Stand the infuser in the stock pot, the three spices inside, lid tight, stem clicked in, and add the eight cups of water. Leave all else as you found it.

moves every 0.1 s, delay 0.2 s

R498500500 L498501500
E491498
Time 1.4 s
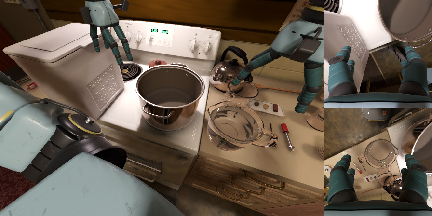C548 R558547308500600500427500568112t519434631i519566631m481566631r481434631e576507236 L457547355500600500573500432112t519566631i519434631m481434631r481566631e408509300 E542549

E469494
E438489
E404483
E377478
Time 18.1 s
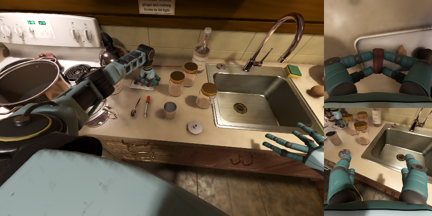C556 R603603292473546584595500530112t519434631i519566631m481566631r481434631e598581172 L478646393500600500404500527015t519516607i519485606m481484606r481515606e442579328 E527556

L499505500
L499500499
L500491498
L502480496502500499500
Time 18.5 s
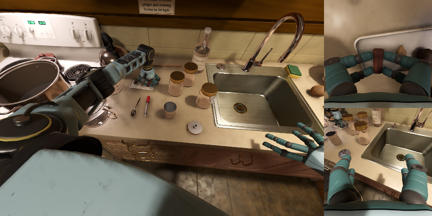C556 R603603292473547584595500530112t519434631i519566631m481566631r481434631e598581172 L478646393500600500404500527015t519516607i519485607m481484607r481515607e442579327 E527556

L506467487508500498500t500498499
L511458476514500496500
L515454466518500495500
L518452461520500494500
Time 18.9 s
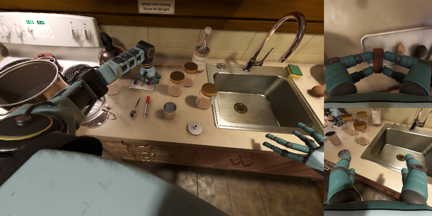C556 R602603291473547584595500530112t519434631i519566631m481566631r481434631e597581170 L480638389501600507404499527015t519516607i519485607m481484607r481516607e432579325 E527556

L522458456521500493500
L526465452521500493500
L529478447520500493500
L531488444519500494500e488505491
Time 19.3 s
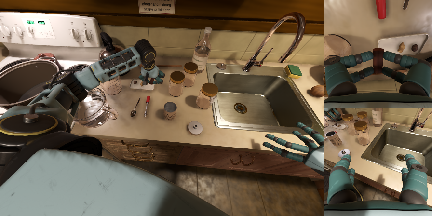C556 R602603292473547584595500530112t519434631i519566631m481566631r481434631e598581171 L487623376508595532404499526015t519516607i519485607m481484607r481516607e417578320 E527556

L532496442519500494500
L532500442518500494500
L531502442517501494500
L530502445517501495500
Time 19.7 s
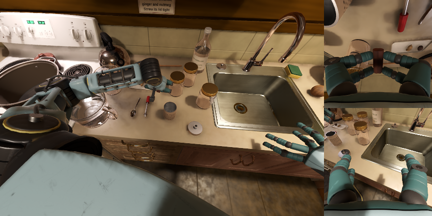C556 R602603292473547584595500530112t519434631i519566631m481566631r481434631e598581171 L498620358513584552403499526015t519516607i519485607m481484607r481516607e415581317 E527556

L525501453514500496500
L520501464511500496500
L512500478
L505500489503500499500
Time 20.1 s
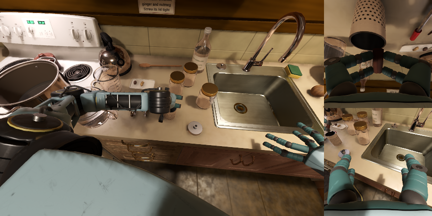C556 R602603292473547584595500530112t519434631i519566631m481566631r481434631e598581171 L508621341518572567404500526015t519516607i519485607m481484607r481516607e422589315 E527556

hold
hold
hold
hold
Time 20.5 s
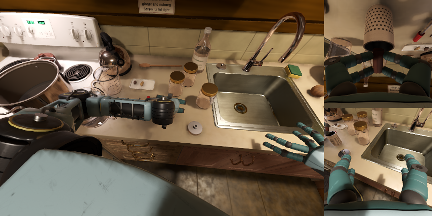C556 R602603292473547584595500530112t519434631i519566631m481566631r481434631e598581171 L508621340518571568404500526015t519516607i519485607m481484607r481516607e423591315 E527556

hold
L499500500
L499501500
hold
hold
L498500500
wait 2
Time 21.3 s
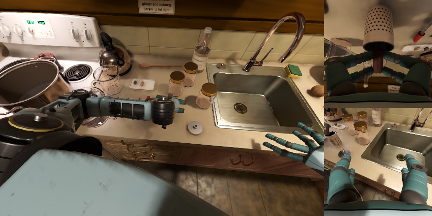C556 R602603292473547584595500530112t519434631i519566631m481566631r481434631e598581171 L508621340518571568404500526015t519516607i519485607m481484607r481516607e423591315 E527556

L500501503
L501503507i500503499m500503499r500497499
L501506507t500499500i500501500m500501500r500499500
L500509504t500501500i500499500m500499500r500501500
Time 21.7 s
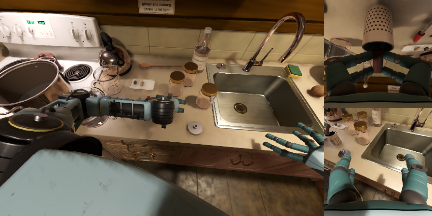C556 R602603292473547584595500530112t519434631i519566631m481566631r481434631e598581171 L508621341518571568404500526015t519516607i519485607m481484607r481516607e423591315 E527556

Lt500503500i500498500m500498500r500503500
L498504499
hold
Li500498500m500499500
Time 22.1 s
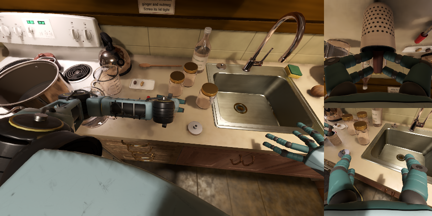C556 R602603292473547584595500530112t519434631i519566631m481566631r481434631e598581171 L509624342518571568404500526019t519518608i519483608m481482608r481518608e423591314 E527556

Lt500501501i500498501m500498501r500501501
Li500498501m500498501r500501501
Lt500501501i500498501m500498501r500502501
Lt500501501r500501501
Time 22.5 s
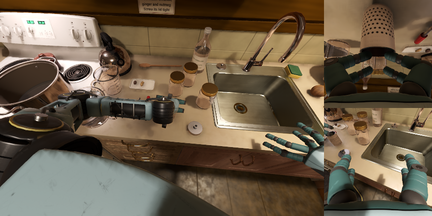C556 R602603292473547584595500530112t519434631i519566631m481566631r481434631e598581171 L509624342518571568404500526022t519519608i519481608m481481608r481519608e423591314 E527556

Lt500501501
hold
L498497501
L496489504499500500500
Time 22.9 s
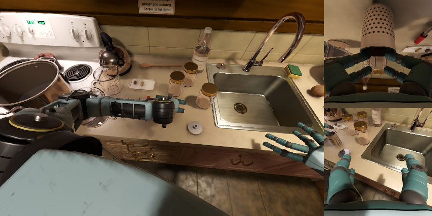C556 R602603292473547584595500530112t519434631i519566631m481566631r481434631e598581171 L509624342518571568404500526024t519520609i519480608m481480609r481520609e423591315 E527556

L490484512496501501500t500503500i500498500m500498500r500502500
L477486526489501504500t500502500
L465493541483502506500
L457498550479502507500
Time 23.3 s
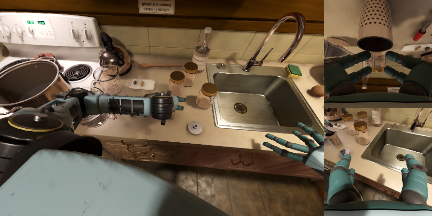C556 R602603292473547584595500530112t519434631i519566631m481566631r481434631e598581171 L506620346518575564404499527027t519522609i519479609m481479609r481521609e420588316 E527556

L454501553477502506500
L454504553477502506500
L455507553477502506500
L456511552478502506500
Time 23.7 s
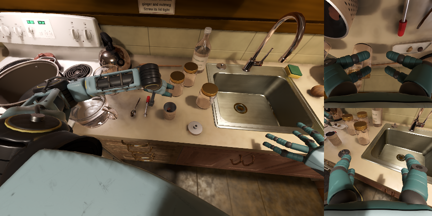C556 R602603292473547584595500530112t519434631i519566631m481566631r481434631e598581171 L490622365511591540405498530028t519522609i519478609m481478609r481522609e412578317 E527556

L456514552478502506500
L457517551478502507500
L459518547480502507500
L466516538483502506500
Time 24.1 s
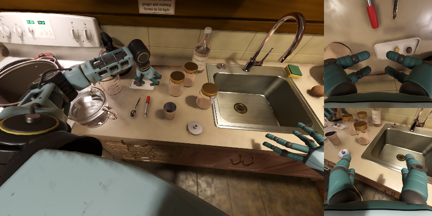C556 R602603292473547584595500530112t519434631i519566631m481566631r481434631e598581171 L477626381506598517405500532028t519522609i519478609m481478609r481522609e416575321 E527556

L475512527488501505500
L485507514493501503500
L493503505
hold
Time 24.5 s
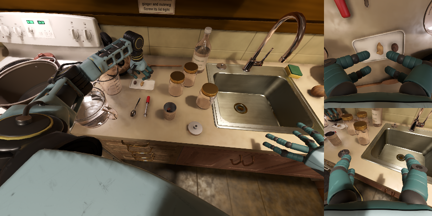C556 R602603291473547584595500530112t519434631i519566631m481566631r481434631e598581170 L467630391501600500406501534028t519522609i519478609m481478609r481522609e427574325 E527556

hold
hold
hold
hold
hold
